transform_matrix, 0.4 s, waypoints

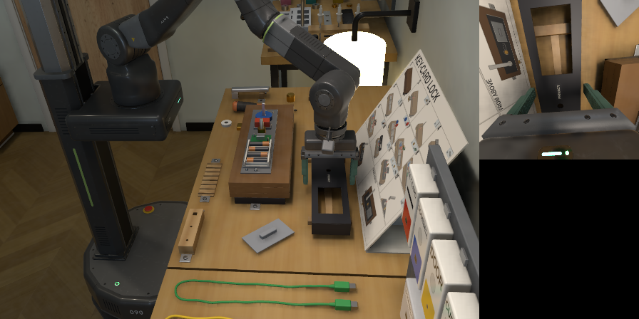R 631 -355 41, 0 0 -100, -100 0 0, 96. Camera 584 -1263 721, -14 81 -56, 99 12 -8
matrix: 0.000 -1.000 0.002 0.631 -1.000 0.000 0.002 -0.355 -0.002 -0.002 -1.000 0.041; gripper: 0.096

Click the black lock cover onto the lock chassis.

matrix: -0.001 -1.000 0.003 0.631 -1.000 0.001 0.001 -0.355 -0.001 -0.003 -1.000 0.039; gripper: 0.069
